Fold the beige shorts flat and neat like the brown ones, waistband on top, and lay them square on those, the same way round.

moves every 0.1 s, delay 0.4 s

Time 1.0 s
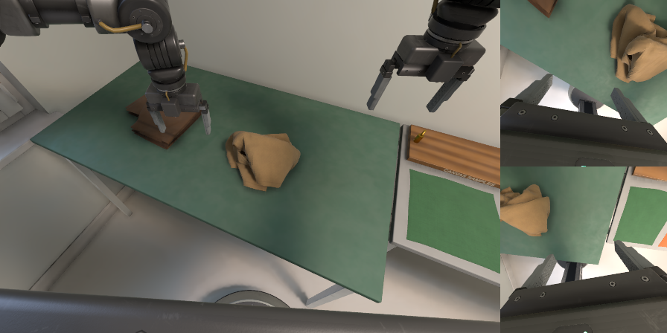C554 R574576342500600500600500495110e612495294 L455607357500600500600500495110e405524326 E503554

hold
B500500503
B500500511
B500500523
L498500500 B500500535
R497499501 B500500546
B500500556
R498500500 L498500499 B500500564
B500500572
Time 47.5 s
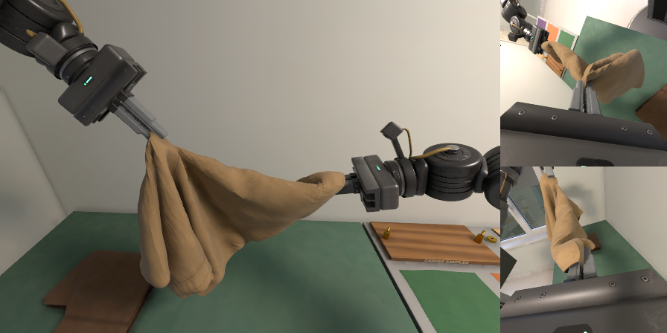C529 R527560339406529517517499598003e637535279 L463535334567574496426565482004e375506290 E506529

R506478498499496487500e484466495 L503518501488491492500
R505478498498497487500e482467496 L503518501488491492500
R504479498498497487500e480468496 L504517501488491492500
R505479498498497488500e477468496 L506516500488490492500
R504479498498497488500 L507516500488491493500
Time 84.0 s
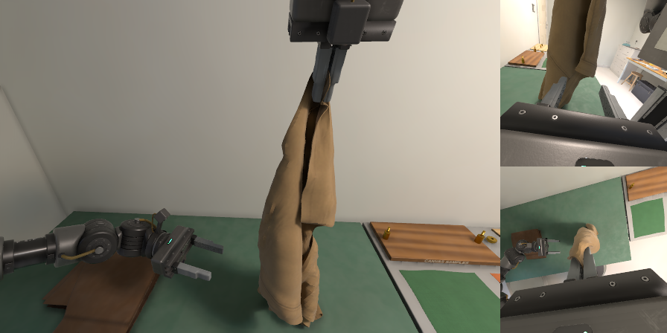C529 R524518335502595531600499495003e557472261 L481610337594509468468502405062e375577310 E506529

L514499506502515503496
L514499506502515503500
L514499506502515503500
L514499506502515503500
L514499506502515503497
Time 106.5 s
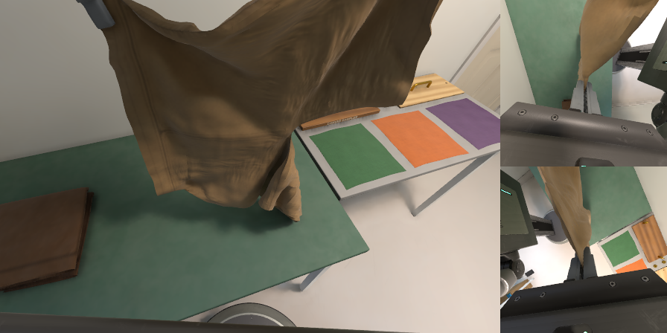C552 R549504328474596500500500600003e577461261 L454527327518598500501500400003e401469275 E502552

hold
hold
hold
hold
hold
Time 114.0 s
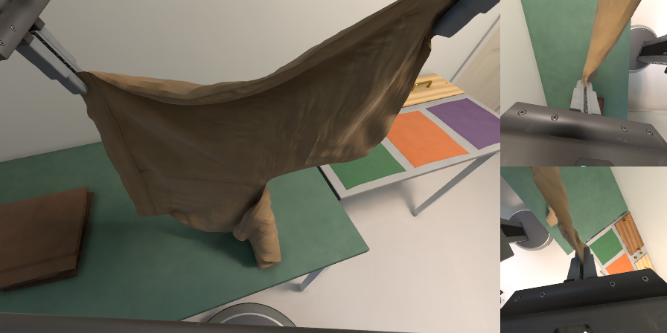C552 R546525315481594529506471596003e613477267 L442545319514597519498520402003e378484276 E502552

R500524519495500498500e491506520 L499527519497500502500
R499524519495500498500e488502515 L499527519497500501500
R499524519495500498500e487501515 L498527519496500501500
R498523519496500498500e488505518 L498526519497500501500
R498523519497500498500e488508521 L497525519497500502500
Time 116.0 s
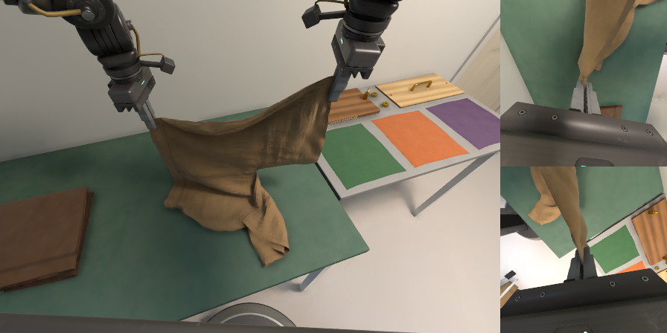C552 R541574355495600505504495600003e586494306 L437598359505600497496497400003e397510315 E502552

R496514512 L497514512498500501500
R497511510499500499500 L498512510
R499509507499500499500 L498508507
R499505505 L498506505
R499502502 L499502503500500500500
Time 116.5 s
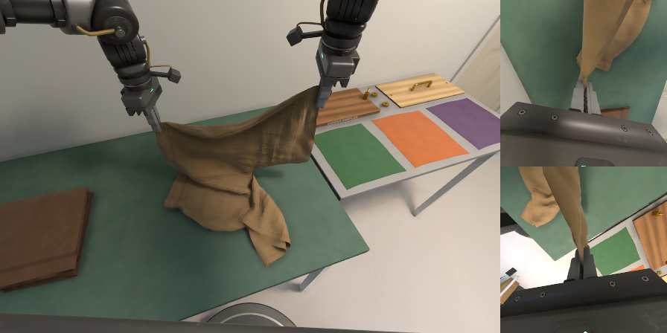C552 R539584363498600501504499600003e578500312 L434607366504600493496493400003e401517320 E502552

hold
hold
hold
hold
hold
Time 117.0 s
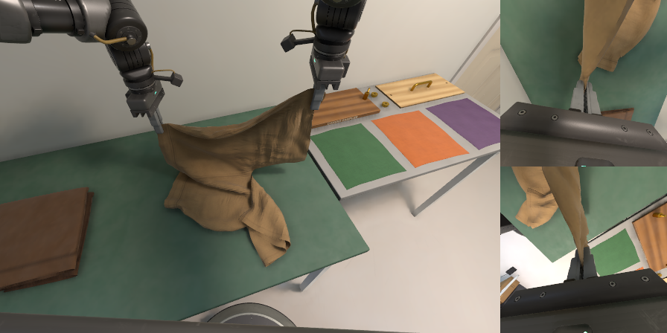C552 R538588367500600500504500600003e573504315 L433612370504600492496492400003e405521323 E502552

R500500500
R500500500
hold
hold
hold
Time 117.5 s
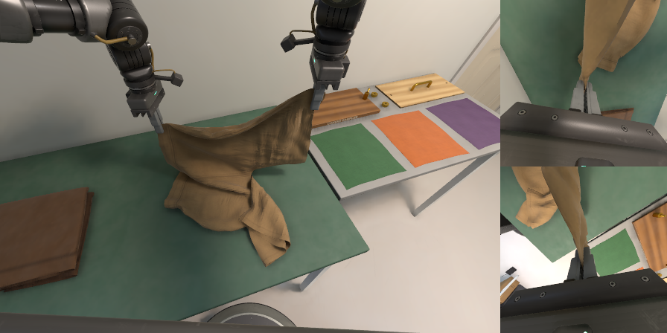C552 R538588367500600500504500600003e573504315 L434612370503600492496492400003e405521323 E502552

hold
hold
hold
hold
hold
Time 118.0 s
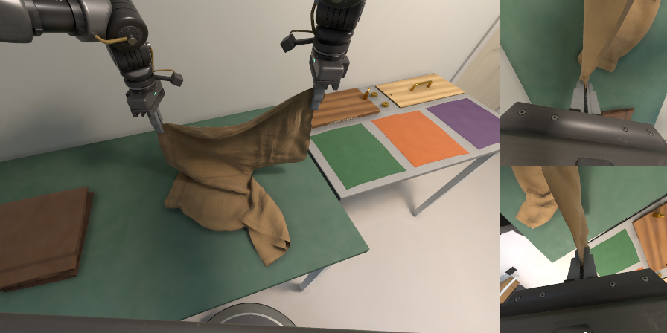C552 R537588367500600500504500600003e573504315 L433612370503600492496492400003e405521323 E502552

hold
hold
hold
R499499498 L500497498
R498498496 L499494497
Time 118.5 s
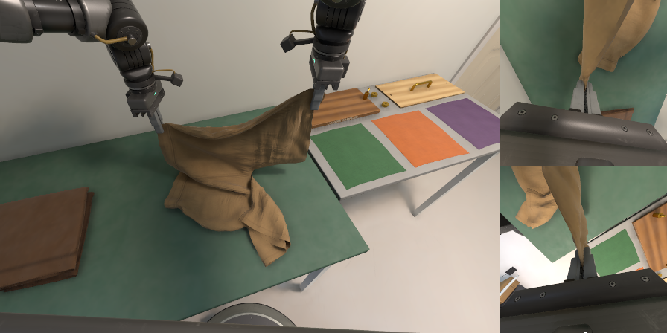C552 R537588367500600500504500600003e573504315 L433612370503600492496492400003e405521323 E502552

R498496494 L497490495501500500500
R498494492501500500500 L496487493
R497493490 L495484491502500500500
R496492488501500500500 L495481489502500500500
R495491486501500500500 L494477487503500500500
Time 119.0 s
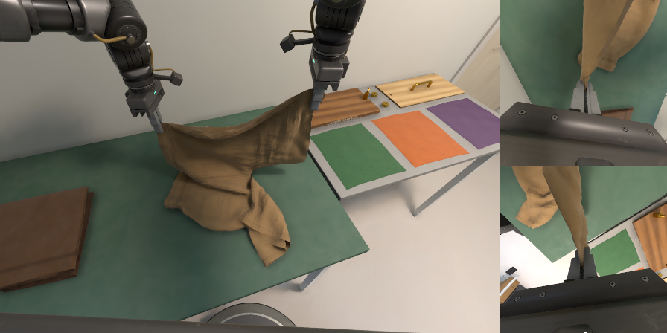C552 R537588366500600500504500600003e573503315 L433610370503600492496492400003e403519322 E502552

R495490485501500500500 L492475486503500500500
R495489484501500500500 L492474485504500500500
R495489484501500500500 L492473486503500500500
R495489484501500500500 L492473486503500500500
R495490485501500500500 L493473486503500499500e484482480
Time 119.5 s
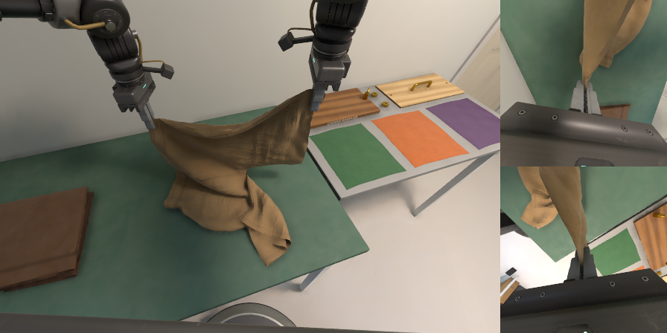C552 R535584361500600502504498600003e576500313 L431602365503600496496496400003e397514317 E502552

R495490485502500500500 L492474485504500500500
R494489484 L492474485504500500500
R494490483501500500500 L492473485503500500500
R494490484501500500500 L493473486503500499500
R495490484 L493474486503500500500
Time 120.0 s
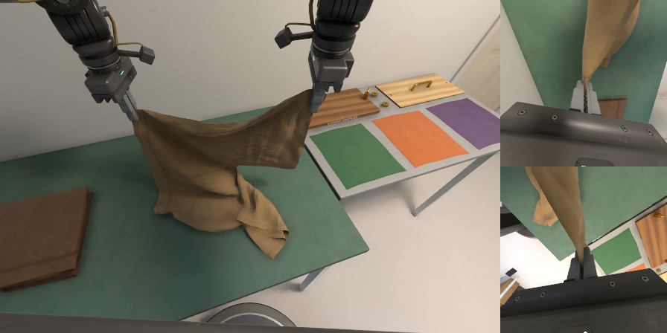C552 R533579353500600505504495600003e579496309 L427589358504600502497502400003e388506308 E502552

R496490484501499500500 L493474486504500500500e489487478
R496490484502500500500 L493474485504500500500e492481474
R496490483502500500500 L494474484504500500500e492481473
R496490483 L495473483503500499500e492485476
R496491483501500500500 L496475483502500499500
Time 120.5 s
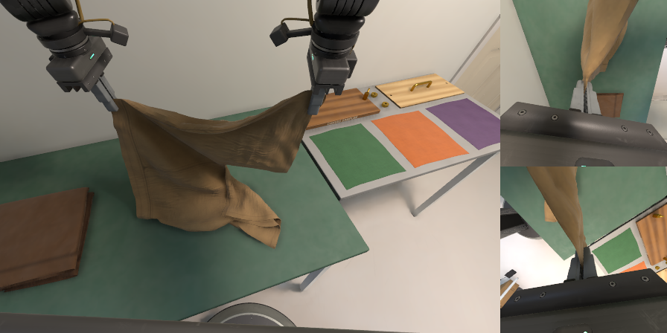C552 R530574345500600507504493600003e581492306 L423576351504600508497509400003e380500298 E502552

R496491484501500500500 L496476483502500499500
R496491484502500500500 L496476483503500499500
R497491483 L497474482
R497491482502500500500 L497474481502500499500
R497491482e500490490 L498475481503500499500
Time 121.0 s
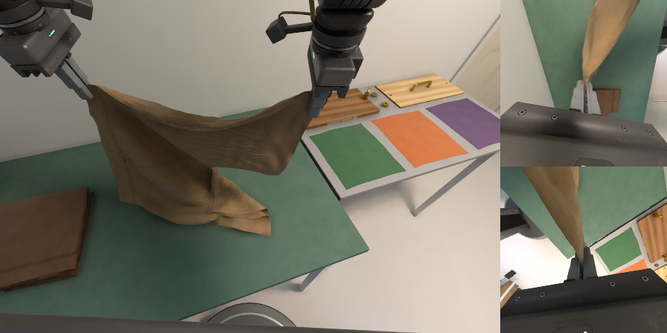C552 R528569336500599511504489599003e583487301 L420562342505599515497515401003e375491284 E502552

R497491483501500500500 L498476481503500499500
R497491483501500500500 L498476481502500499500e496492478
R497492483502500500500 L498475482502500499500e498489474
R497492484 L498477484502500499500e500487473
R498493486501500500500 L499480485502500499500e500490477
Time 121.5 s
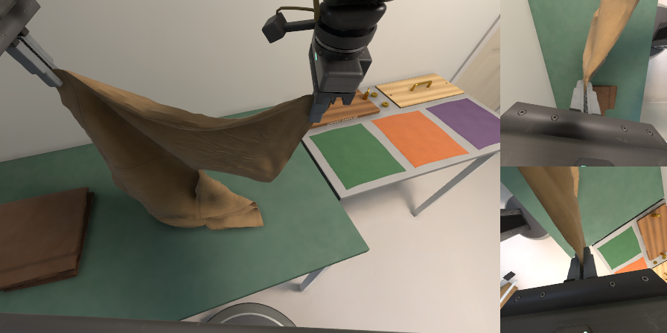C552 R526565328501599513504487599003e583484298 L418550334507598519497519402003e372489275 E502552

R499494489501500500500 L499483488502500499500
R499496491 L498486490
R498497494 L498490493501500500500
R498497495 L499493495501500500500
R500498497501500500500 L500496497
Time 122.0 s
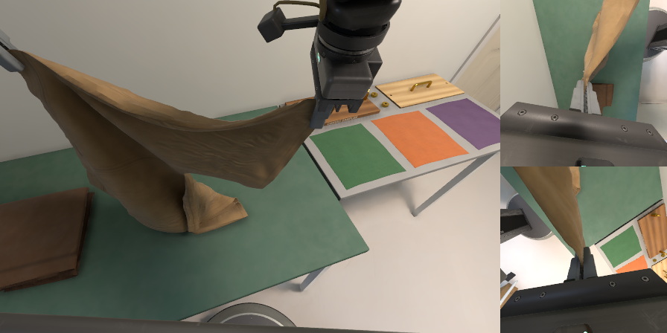C552 R524560320501599516504484599003e584479293 L417538324509597523498524403003e371483262 E502552

hold
hold
hold
hold
R500500500 L500499500
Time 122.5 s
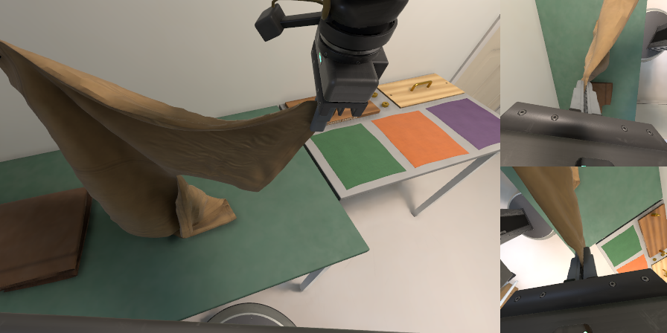C552 R524559317501599517504483598003e584478291 L417534321509596525498525403003e370483259 E502552

hold
hold
hold
hold
hold
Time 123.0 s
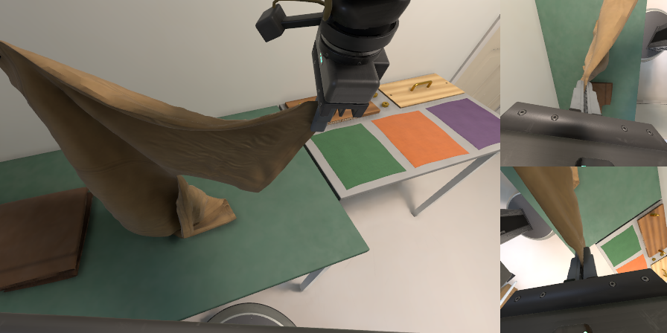C552 R524559317501599517504483598003e584478291 L417534321509597525498525403003e370483259 E502552

hold
hold
hold
hold
hold
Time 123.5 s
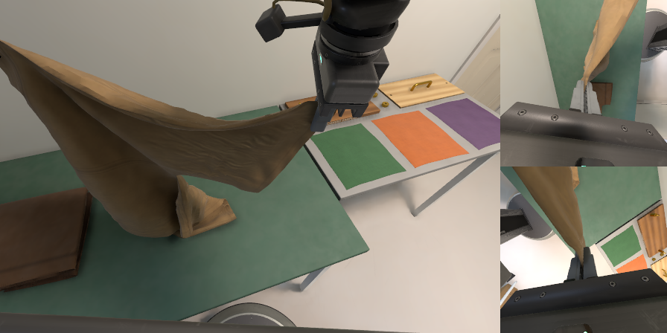C552 R524559317501599517504483598003e584478291 L417534321509597525498525403003e370483259 E502552

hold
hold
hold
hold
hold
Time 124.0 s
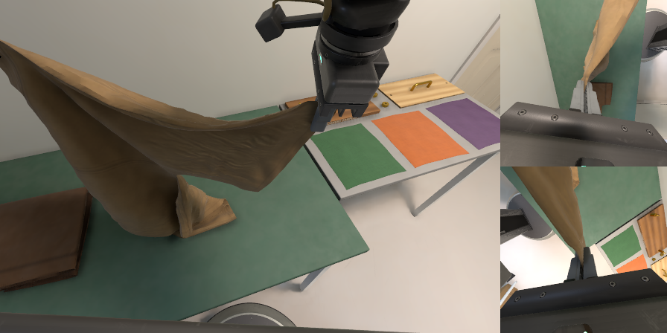C552 R524559317501599517504483598003e584478291 L417534321509597525498525403003e370483259 E502552

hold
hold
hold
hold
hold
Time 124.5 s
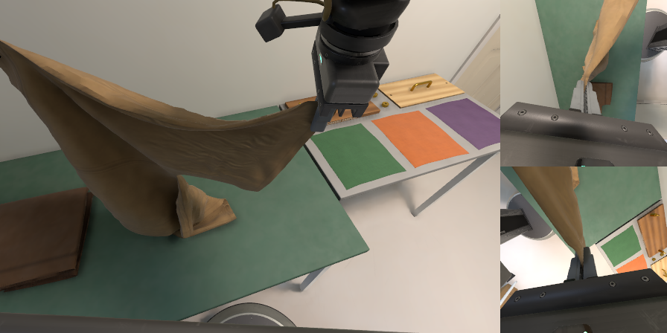C552 R524559317501599517504483598003e584478291 L417534321509597525498525403003e370483259 E502552

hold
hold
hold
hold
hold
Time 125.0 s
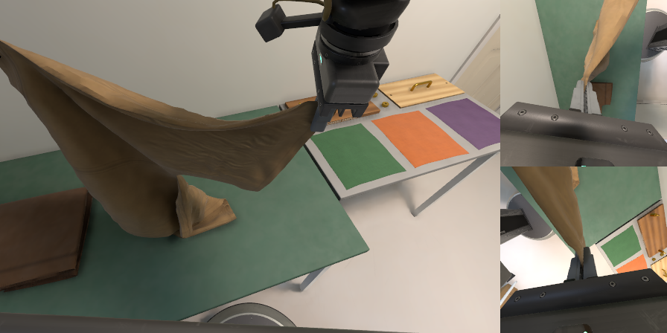C552 R524559317501599517504483598003e584478291 L417534321509597525498525403003e370483259 E502552

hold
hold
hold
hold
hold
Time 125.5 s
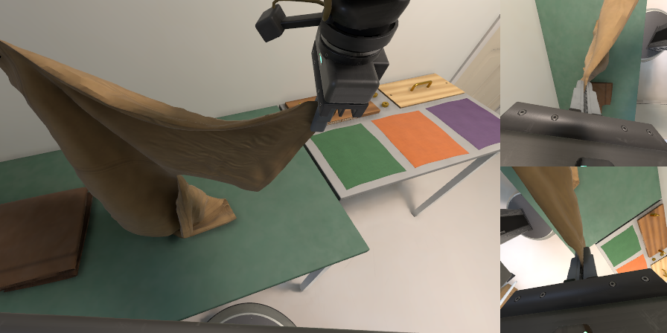C552 R524559317501599517504483598003e584478291 L417534321509597525498525403003e370483259 E502552

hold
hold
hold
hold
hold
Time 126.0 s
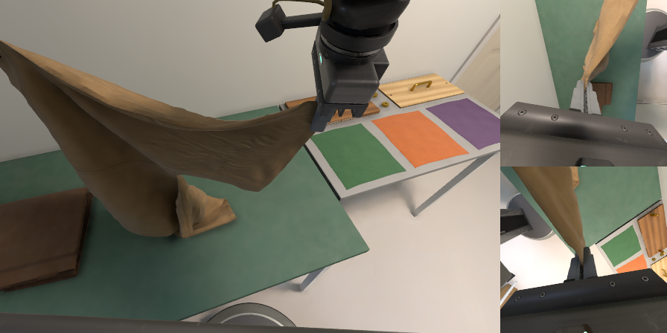C552 R524559317501599517504483598003e584478291 L417534321509597525498525403003e370483259 E502552

R500498500 L500497500
R500492500e498491499 L500492500e499493499
R500484500e498483499 L501484499e499484499
R500476499e499477499 L501476499e500478499
R501472499e500476498 L500471499e502476498
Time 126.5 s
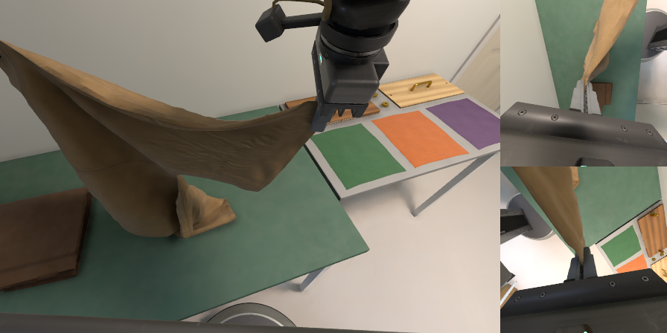C552 R524559317501599517504483598003e584478291 L417534321509597525498525403003e370483259 E502552

R501473500e500476498 L500472500e501476499
R501476500e499477499 L500475500e500477499
R500480500e499478501 L500479500e499479500
R500481500e499479501 L500480500e498480500
R500485499e499481504 L500484500e496482500
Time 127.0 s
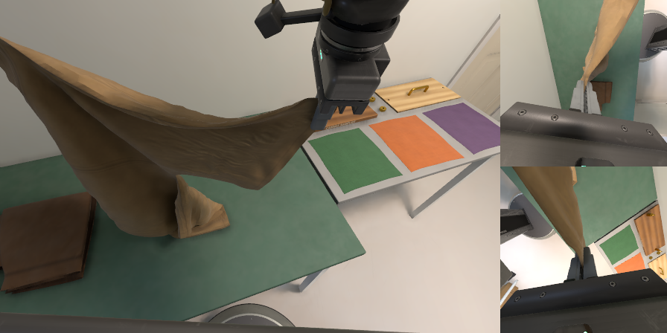C552 R524557317501598517504483598003e584476290 L417532321509597525498525403003e371481259 E502552

R500492499
hold
hold
hold
hold
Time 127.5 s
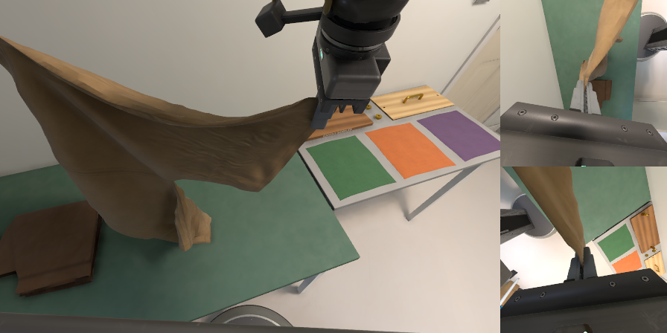C552 R524559317501599517504483598003e584478292 L417534322509596525498525403003e370482259 E502552

hold
hold
R503498503 L503499502
R505496506501500500500 L505499506501500500500
R508493510 L508499510
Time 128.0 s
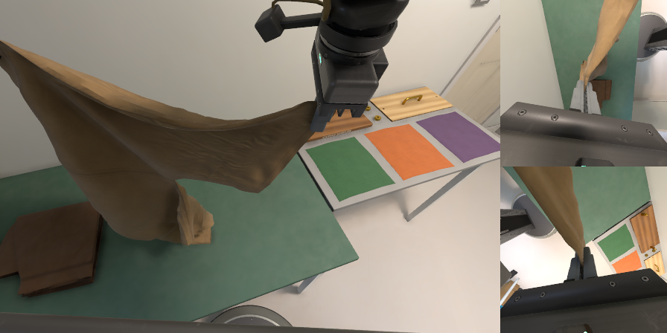C552 R524559317501599517504483598003e584478291 L417534322509597524498525403003e370483259 E502552

R510491513502500500500 L510498513502500499500
R513489516503500500500 L513498516503500499500
R515488519504500500500e508494489 L515499519503500499500
R518486523504500500500e507490484 L517499523503500499500
R520483527504500500500e508492486 L520499526504500499500
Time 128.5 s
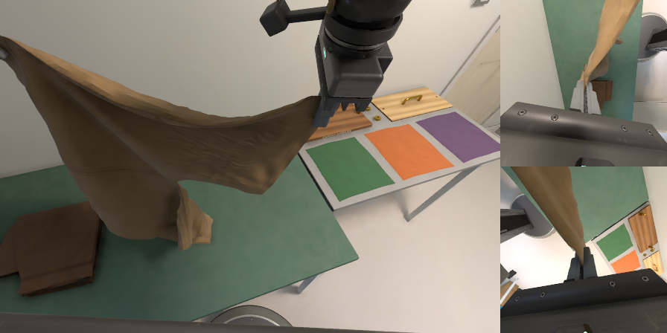C552 R526557320501598518504482598003e586478290 L419534324509596525498525403003e373482262 E502552

R522482528505500500500e509497491 L521499528504500499500
R522483529505500500500e510500494 L521499528504500499500
R522483528505500501500e508500495 L521499528504500499500
R521483528504500501500 L520499527504500499500
R520482527505500500500 L520499527504500499500
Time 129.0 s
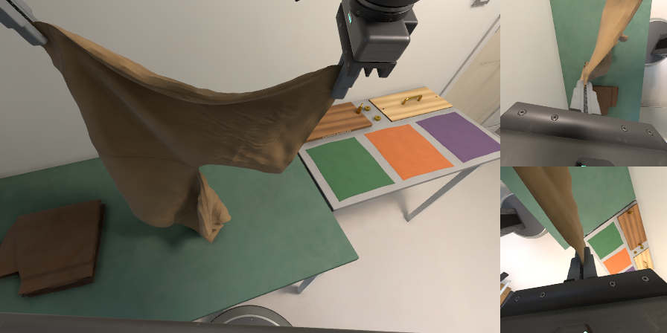C552 R534550332500597524504476597003e590476285 L428534336510595530498530405003e380480271 E502552

R520483527505500500500 L520498527504500499500
R521482528505500500500 L520499527504500499500
R522483528505500500500 L521499527504500499500e520498516
R521483528505500500500 L521499528504500499500e520498515
R520482528505500500500 L521499528504500499500
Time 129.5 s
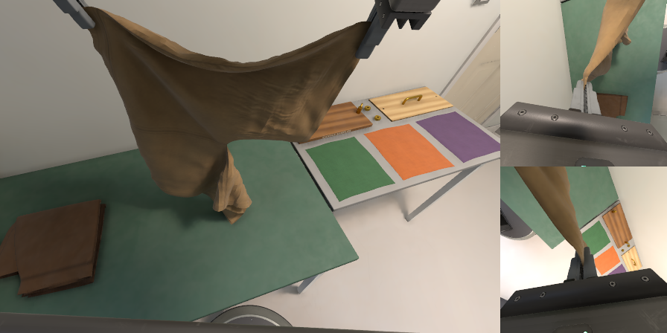C552 R545542346499595531504469595003e594476283 L438534350512593535498536407003e389478281 E502552

R520482528505500500500 L520499527504500499500
R520483528505500500500 L520499527504500499500
R521483528505500500500 L520499528504500499500
R521482528505500501500 L521499528504500499500
R521482527505500501500 L521499527504500499500
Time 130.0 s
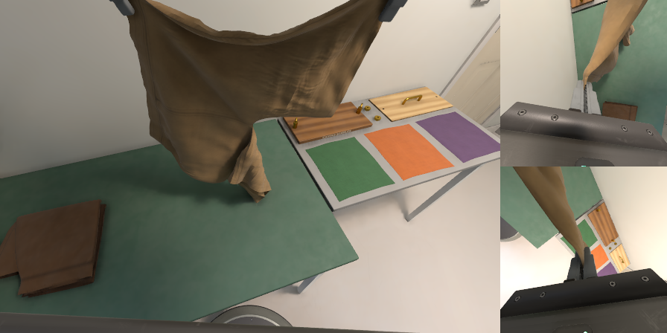C552 R556533361499592538504462592003e593476284 L448534365513591541499541409003e400478290 E502552

R521482527505500500500 L521499527504500499500
R521482528505500500500 L520498527504500499500
R520483527504500500500 L519499527504500499500
R518484525504500500500 L518499525504500499500
R516486522504500500500 L516499521504499500500e522504508
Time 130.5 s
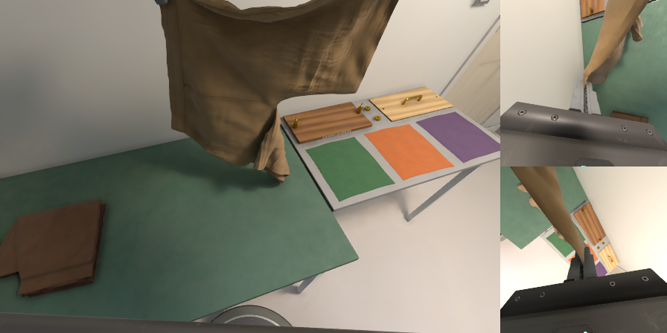C552 R566524375497589545504455589003e591478287 L459534379514588546500546411003e412481298 E502552

R513488518504500500500 L513499517503500500500e519503506
R512489514 L511498514503500500500
R508491510502500500500 L508498510
R505494507502501500500 L505499507
R502496504 L502500504501500499500
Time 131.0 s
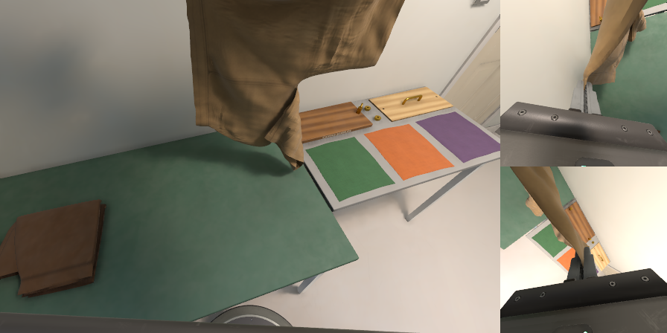C552 R576517388497586551504449586003e584480293 L468534392515585551500551414003e424483304 E502552

hold
hold
hold
hold
hold
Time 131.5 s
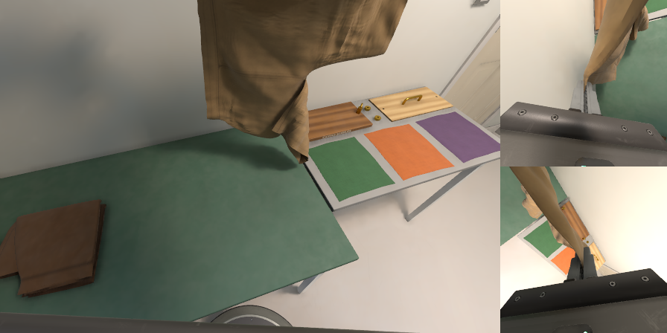C552 R579514392497585553504447585003e580481296 L472534396515584552500553415003e428485306 E502552

R501500500 L500498499
R501500499
hold
hold
hold
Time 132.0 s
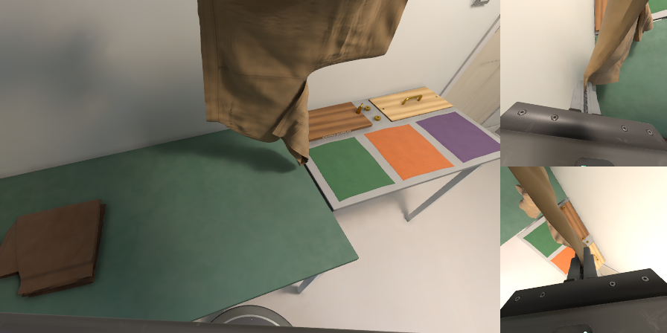C552 R579514393497585553504447585003e580482296 L472534396516584553501553415003e427485306 E502552

hold
hold
B500500504
B500500517
B500500535
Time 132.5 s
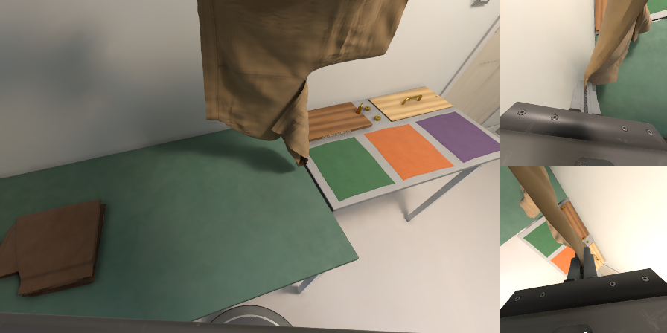C552 R579514392497585553504447585003e580481296 L472533396516584553501553415003e427485306 E502552

R496499500 L496499499 B500500552
L493500500 B500500564
R493498501500499500500 B500500569
L496500499500499500500 B500500566
R501499499 B500500558
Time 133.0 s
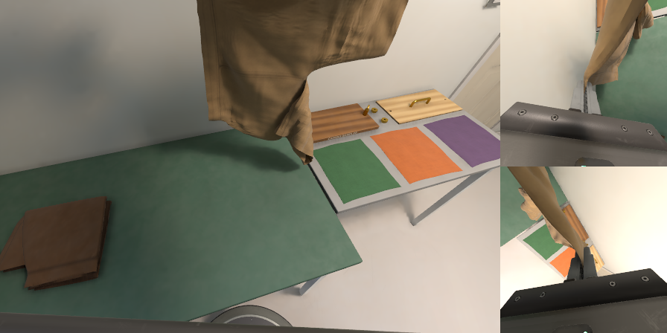C552 R579514392497585553504447585003e579481296 L472533396515584553500553415003e426485306 E502552

L504498498 B500500544
B500500527
R505499498 L504499499
L504499500
hold
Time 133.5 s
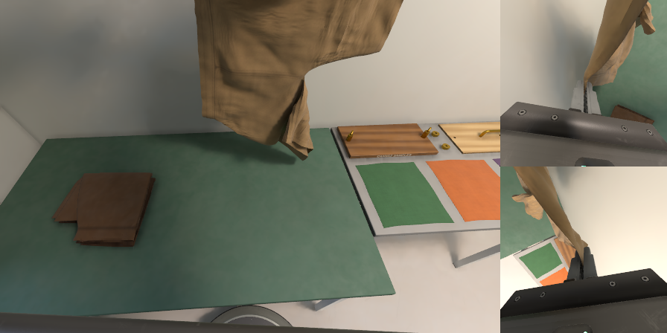C552 R579514393497585553504447585003e580482297 L471534396515584552501553415003e427485305 E502552

R501500499500500500500
hold
hold
R499499499
hold
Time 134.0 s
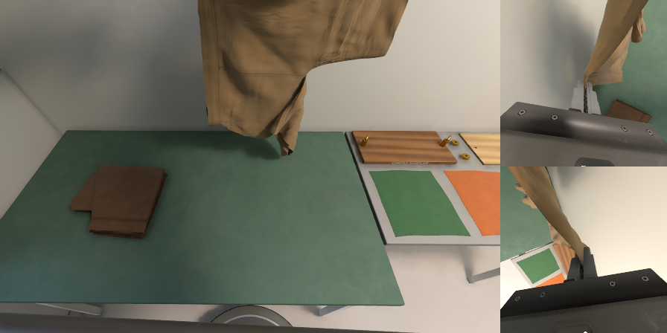C552 R579514393496585553504447585003e580482296 L472533396515584552501553415003e428485306 E502552

hold
hold
hold
hold
hold
